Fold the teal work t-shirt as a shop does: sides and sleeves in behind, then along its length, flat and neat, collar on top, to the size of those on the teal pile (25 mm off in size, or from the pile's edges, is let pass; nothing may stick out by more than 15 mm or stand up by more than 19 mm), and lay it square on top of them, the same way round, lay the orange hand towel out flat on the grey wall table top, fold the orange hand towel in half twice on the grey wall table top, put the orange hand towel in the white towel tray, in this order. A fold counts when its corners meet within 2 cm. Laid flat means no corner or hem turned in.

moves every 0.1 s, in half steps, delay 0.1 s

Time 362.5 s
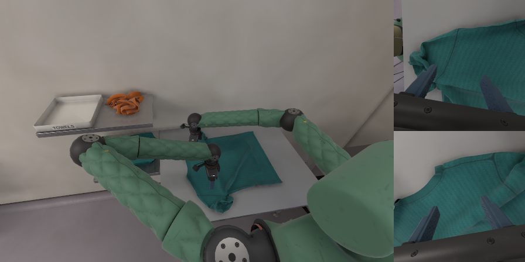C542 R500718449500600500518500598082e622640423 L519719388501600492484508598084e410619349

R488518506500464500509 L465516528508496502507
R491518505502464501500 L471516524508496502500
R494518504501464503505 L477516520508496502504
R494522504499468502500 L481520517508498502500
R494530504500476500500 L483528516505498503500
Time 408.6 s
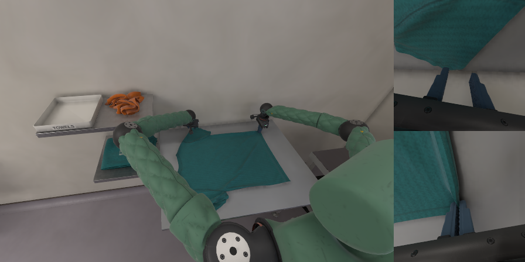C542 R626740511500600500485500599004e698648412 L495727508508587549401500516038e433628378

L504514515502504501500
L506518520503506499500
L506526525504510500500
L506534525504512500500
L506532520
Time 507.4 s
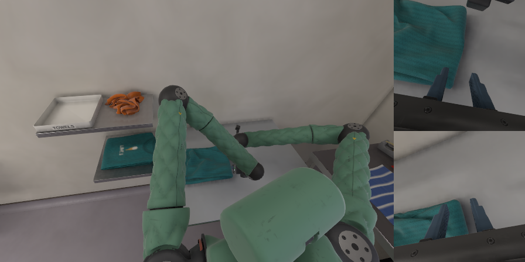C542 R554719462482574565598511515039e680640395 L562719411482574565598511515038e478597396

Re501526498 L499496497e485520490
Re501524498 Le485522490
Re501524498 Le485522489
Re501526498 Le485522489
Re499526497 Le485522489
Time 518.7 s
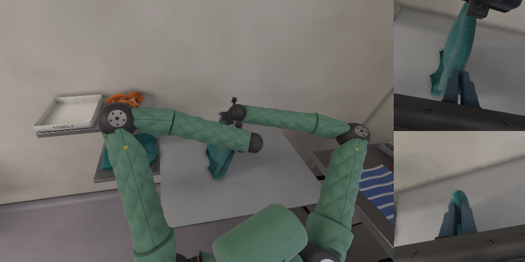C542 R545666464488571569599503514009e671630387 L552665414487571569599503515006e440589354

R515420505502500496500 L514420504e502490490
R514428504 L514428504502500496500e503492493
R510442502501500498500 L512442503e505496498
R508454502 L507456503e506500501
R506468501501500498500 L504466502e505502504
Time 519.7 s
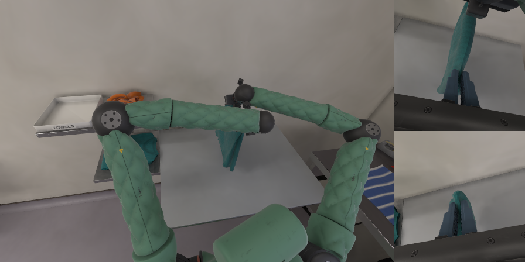C542 R550645466489571570599501514009e671624383 L556645416489571570599500515006e441585349

hold
hold
hold
hold
hold
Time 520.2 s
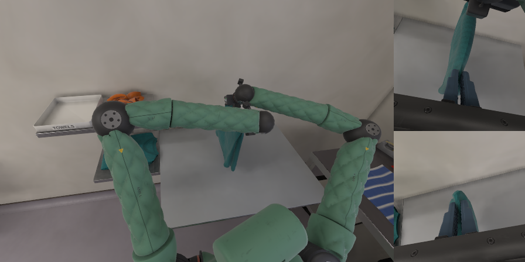C542 R550645466489571570599501514009e671624383 L556645416489571570599500515006e441585349

hold
hold
hold
hold
hold
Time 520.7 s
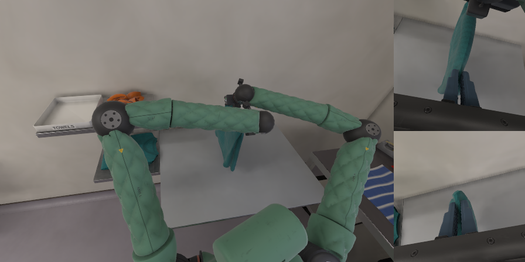C542 R550645466489571570599501514009e671624383 L556645416489571570599500515006e441585349

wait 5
R498494495
R500492491
R500488487
R499486484
R500482482
R500480480
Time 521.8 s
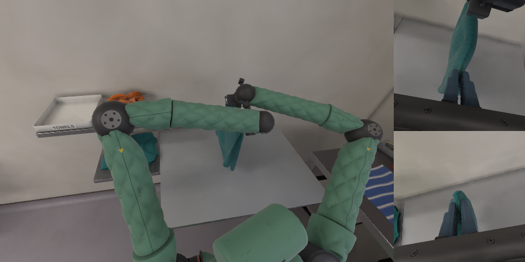C542 R550643464489570570599501514009e672623382 L556645416489571570599500515006e441585349

R500482480
R499484484
R499488488
R498490490
hold
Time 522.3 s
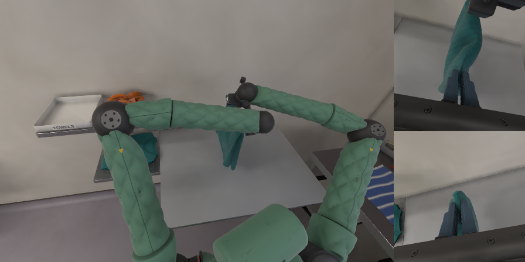C542 R551640461489570570599501514009e673622380 L556645416489571570599500515006e441585349

hold
hold
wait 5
R495502502 L495496497
R490508511 L493498497501500498500
R483518518501500498500 L486500496
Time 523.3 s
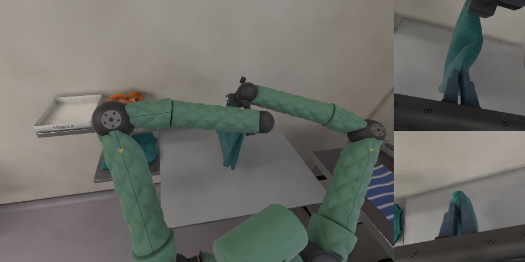C542 R550640461489571570599501514009e672622381 L556645416489571570599500515006e440585349

R474524523 L478502496499500497500
R462530520500500496500 L464506496500500496500
R450532512502500492500 L452514495502500492500
R442528501502500490500e442494530 L443522495502500492500e439530498
R437528497502500490500e438492528 L438528495502500490500e435534496
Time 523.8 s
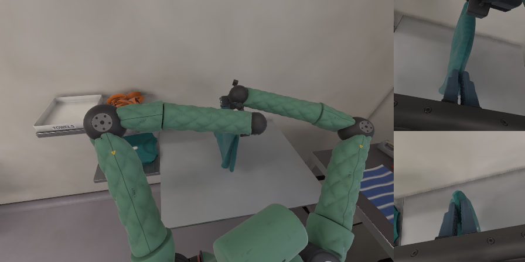C542 R541648466492571570599496514008e662622387 L548648416492571570599496515006e429589348

R443532495502500490500 L443534495502500490500e436538501
R447538495502500490500 L447542495501500489500e438544504
R453544497502500490500 L453546497501500489500
R453548497501500489500 L453548496502500490500
R453546496502500490500 L455548497502500490500
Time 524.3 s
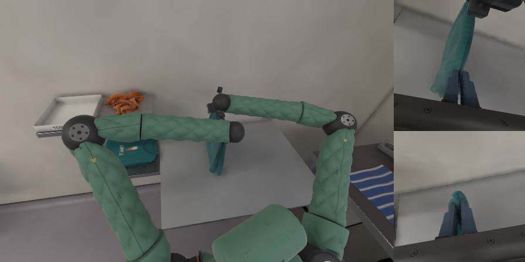C542 R527659466499570571598487514008e647621394 L534659415499570571598486515006e412599346

R454546494502500490500 L456548495502500492500
R456548495502500492500 L456548495500500491500e449546500
R458550496502500492500 L457550493502500492500e450546498
R460550496502500492500 L461552495502500492500e453550500
R460552496501500494500 L462552495501500494500
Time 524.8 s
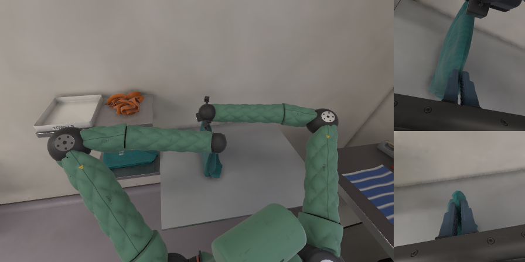C542 R515672465505569572597479514008e634623399 L522673415505569572597478515006e399609344

R460552496501500494500e443520522 L461554497501500494500
R462550495501500494500e441518521 L461552497501500494500
R461548495501500494500 L461552493501500494500
R461548495503498495500 L461548495501500494500
R458552496503498495500 L459552494501500494500
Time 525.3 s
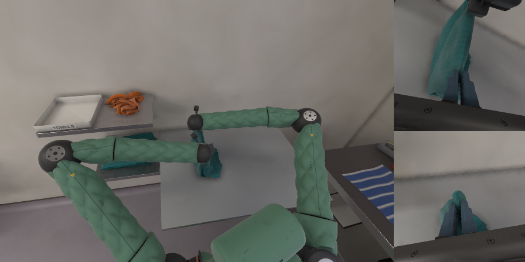C542 R503687465509568573595473514008e620626404 L511687414509568573595472514006e387623342

R460550496503500495500 L460550496
R458550496500500496500 L458552496502500496500e459554483
R458550496500500496500 L458550496502500496500
R458548496502500496500e435530516 L459550494500500496500
R458548496502500496500e436530514 L459548494500500496500
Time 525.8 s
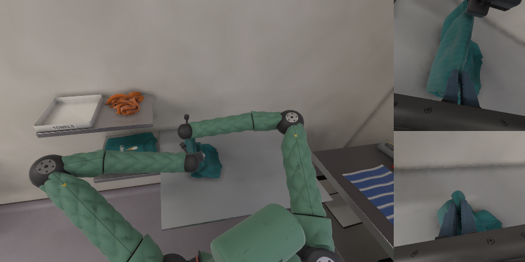C542 R492701465512567573594469514008e605632408 L499701414512567573594468514006e375636336

R458550496e439536513 L458548496
R460550496501500498500 L460550496501500498500
R460550496 L460552496
R458550496499500502500 L458552496
R456550495 L456552495499500502500
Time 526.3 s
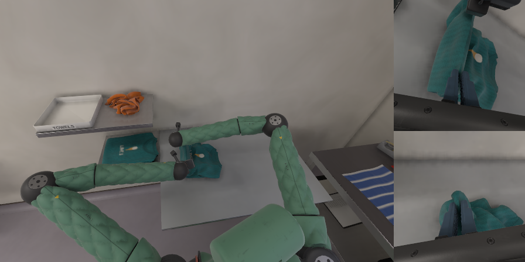C542 R480715464513567573593467514008e592640410 L487715413513567573593466514006e366650328

R460548496501500503500 L461548495500500504500e478538476
R464542496501498503500 L467544495e483532481
R470536497 L470536497
R479526497501500503500 L478526499499500502500
R486518498 L486518498
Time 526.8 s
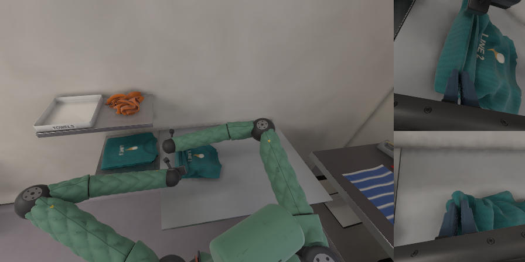C542 R470727464511567573594469514008e583648412 L477728413512567573594468514006e361658322

L495508497
hold
R501496498
hold
hold
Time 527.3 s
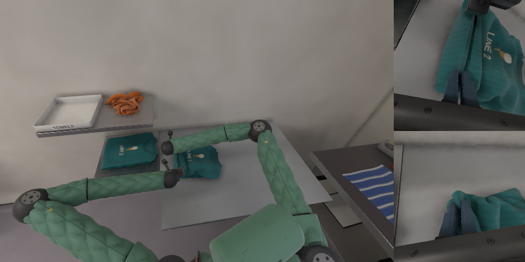C542 R468729464511567573594469514008e581649412 L476729413511567573594469514006e360659321

hold
R504496500
L505498498
R505496498
hold
L503496499
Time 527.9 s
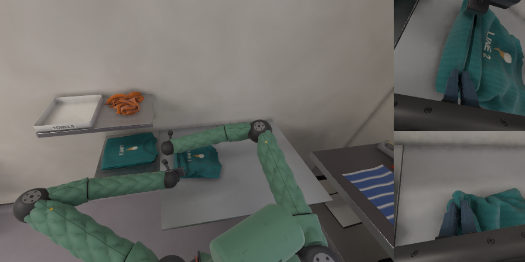C542 R469729464511567573594469514008e582649412 L476730413511567573594469514006e360659322

hold
R502496501
R505498503 L505496503 B498502500
R508498506 L508496506 B497504500
R512496508 L510496507 B495505500
R514496513 L512498512 B493506500
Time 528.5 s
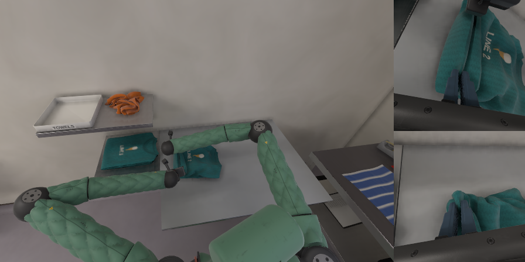C542 R469729464511567573594469514008e582649411 L476730413511567573594469514006e360658322

R516496517 L517498515 B492508500
R518496517 L520496518 B491509500
R521498521 L521496521 B490510500
R521498521 L521496521 B490511500
R522496524 L523498522 B489512500
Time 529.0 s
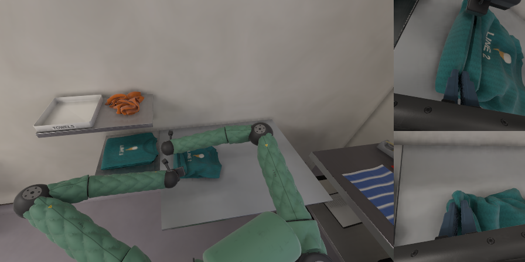C542 R469729464511567573594470514008e582650407 L477729413512567573594469514006e360656325

R522496524e505508503 L520498523 B488511500
R523496522 L520496523e525492536 B488511500
R521494521 L521494521e522490533 B489511500
R519496520 L521496521 B490510500
R517500519 L517500519 B491509500
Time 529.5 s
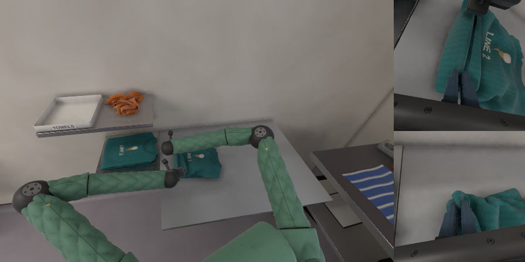C542 R469729464511567573594469514008e581649400 L476729413511567573594469514006e360653326

R516498517 L517498515 B492509500
R514496513 L513496510 B493507500
R509496509 L509496509 B495505500
R509496504 L509496504 B497503500
hold
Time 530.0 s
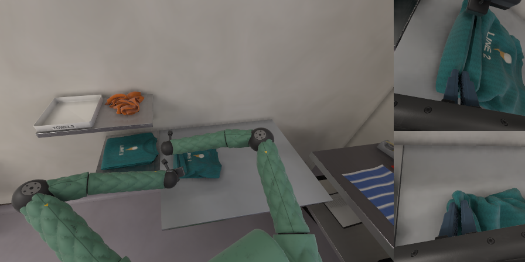C542 R469729464511567573594469514008e580650397 L476729413512567573594468514006e360653327

L503498499
hold
R501496498
hold
hold
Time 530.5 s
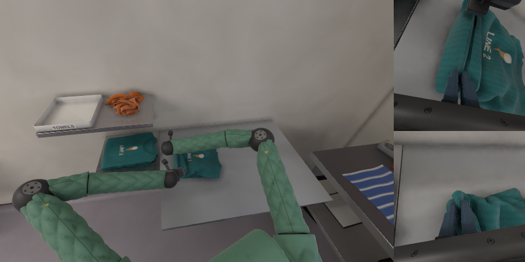C542 R469729464511567574594469514008e580650397 L476730413512567573594469514006e360653326

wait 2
R497496496499500502500 L496498498
R491496496498500504500 L491498496
R484498497499500506500 L485498495
R478500496498500508500 L478498494502500501500
R472500493497500512500 L471500495
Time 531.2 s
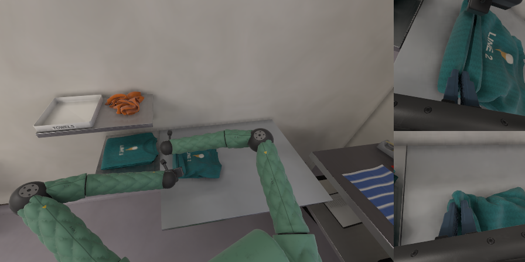C542 R465729463508568573595473514008e579651398 L473730412511567573594469514006e357654323

R468502494495500515500 L467502495502498501500
R468504494497500516500 L468504494
R468506494497500516500 L468508494501500503500
R469512492497500516500 L469514492
R470516493496500514500 L473518492501500503500
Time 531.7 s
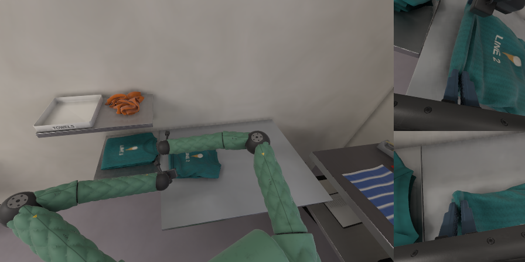C542 R457731462499571570598487514008e577657399 L464732411510566574594470514006e352658315

R477518493497498512500 L478520494500500504500
R483516494498498510500 L483516494e494508493
R491514496498500508500 L489512495
R494508495499500506500e486518502 L494508495499498502500
R497502496 L497504496
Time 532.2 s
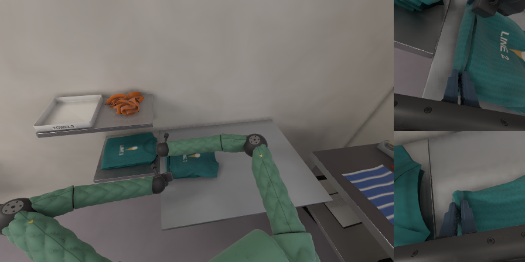C542 R452736461493573568599495515008e576662400 L459737410509566574595472514006e350660312

R499500497
hold
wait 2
R503498499499500502506
R501498498499500502510
R501498498498500499506
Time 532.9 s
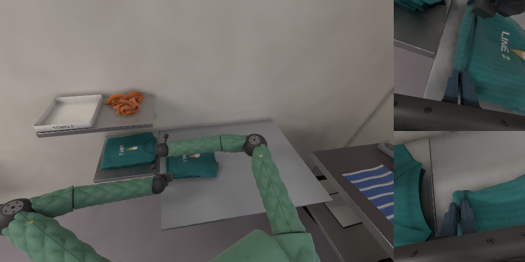C542 R452736461493573568599496515008e576662400 L459737410508566574595472515006e350660312

R501498498498500499517
R501494498499500502500
R501494498499500502527
R503496499499500502500
R502496496499500502506
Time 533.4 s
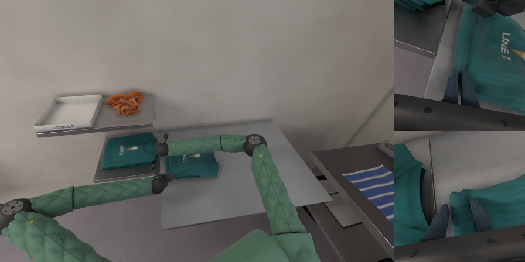C542 R451736461492573567599496515042e576662400 L459737410508566574595472515006e350660312

R502494490
R502494481499500502500
R504494473497500501500
R506496468496500500500
R506498463491500500500
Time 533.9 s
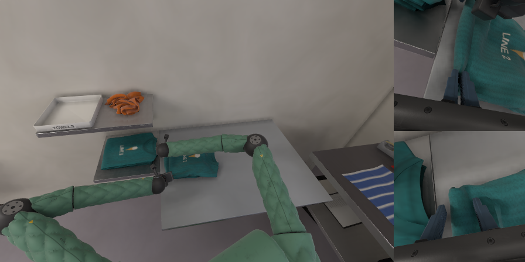C542 R452736457492574566599497515048e577661400 L459737410509566574595472515006e350660312

R507500466488500501500
R506500468488500503500
R507500472488502501500
R505498480491502500500
R502498486493500501500
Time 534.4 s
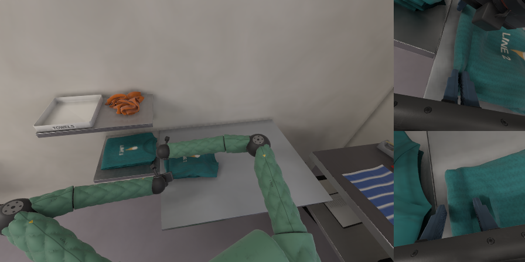C542 R453736449491580559599500515048e580662400 L459737410508566574595472515006e350660312

R503498493
R503498495
hold
hold
hold
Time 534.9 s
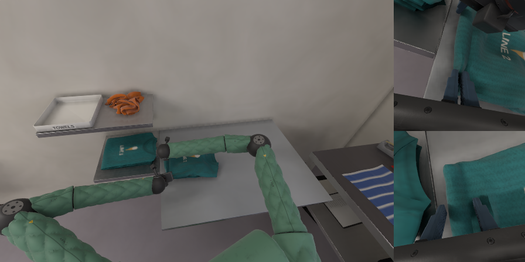C542 R453736448491582557599501515048e580663400 L459737410508566574595472515006e350660312

hold
R503500499501500498500
R503502499500500496500
R501504498502500492500e472502498
R499504497502500490500e469498496
R501502498502500490500
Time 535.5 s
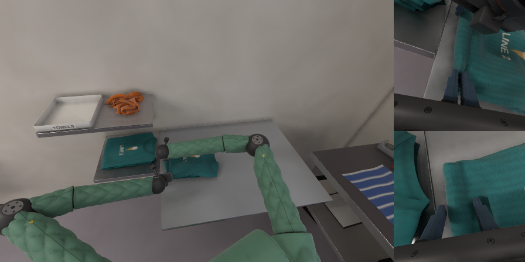C542 R453738447495581558599495515048e577661400 L459737410508566574595472515006e350660312

R503502499501500494500
hold
R503498499501500498500
hold
R501498498500500500500
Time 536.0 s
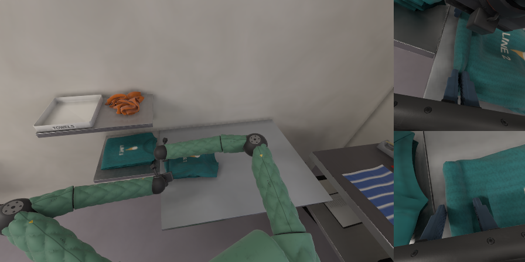C542 R453739448498581558599492515048e575660399 L459737410508566574595472515006e350660312

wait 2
R503496499500500500494
R504498500500500500488
R505498498
R505498498499500502482
R505498498
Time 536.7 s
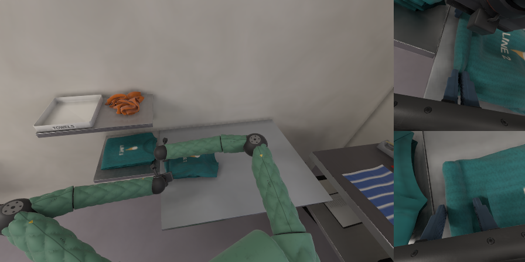C542 R453739448498581558599492515043e576661399 L459737410508566574595472515006e350660312

R507498499500500500481
hold
R504498500500500500494
R504500500
R506500501500500500493
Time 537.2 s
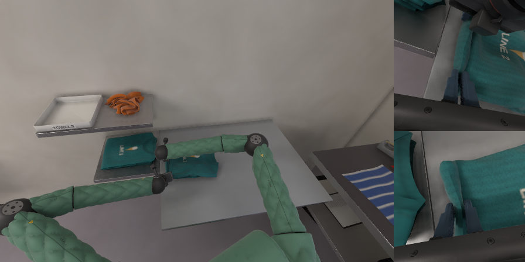C542 R454739448498581558599492515019e577661400 L459737410508566574595472515006e350660312

hold
R507498499500500500494
R507500499
R506500501500500500495
R506500501500500500495
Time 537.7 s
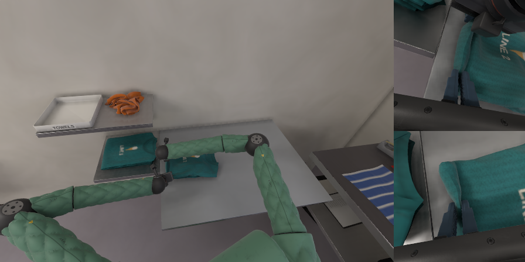C542 R455739448498581558598492515009e578660400 L459737410508566574595472515006e350660312

R506500501500502500495
hold
R504500500
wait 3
R503500499501500503500 L503502499499500502500
R503500499500500504500 L501502498500500504506
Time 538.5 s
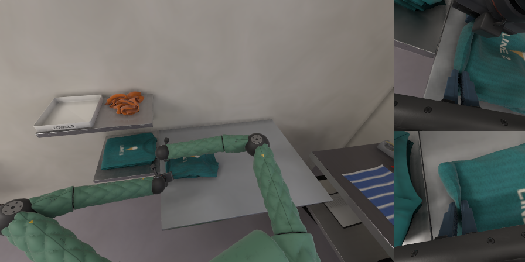C542 R455739448498581558599492515009e578660400 L459737410508566574595472515006e350660312

R504500500499500506500
R504498500498500508500 L503500499499500506519
R503498499498500510500 L503498499500500509500
R503498499497500512500 L504496497502500510513e506510516
R503498499498500514500 L502496496503500508500
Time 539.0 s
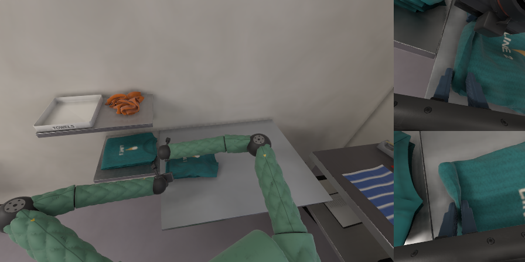C542 R456738448493582557599498515009e582662400 L459737410505566575596477514035e351660314

R503498499498500514500 L501496498501500507507
R503498499497500516500 L501498503501500507500
R503498499497500521500 L501496507501498507500
R503498499498500523500 L499496515
R503498499496500522500 L499496522501500503500
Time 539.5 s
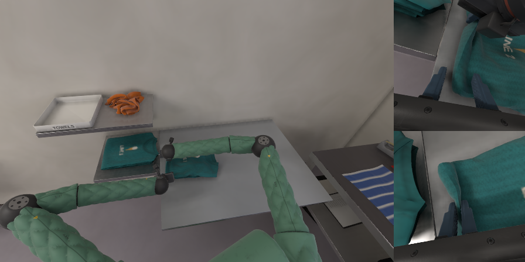C542 R456738448481581556598513515009e590667401 L459737411500566575597483515045e352660317

R501498498498500514500 L498498523502500505500
L500498520503500508503
L499500515504500506500
L499500511503498504500
L500498504501498503500
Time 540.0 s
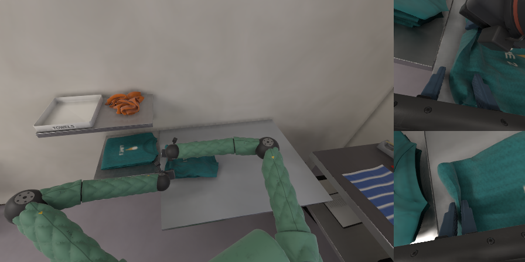C542 R456738448474580555597521515009e593669402 L458737417497564577598486515048e354659320

L504496500501500503500
hold
hold
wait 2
L501496494
L503496488
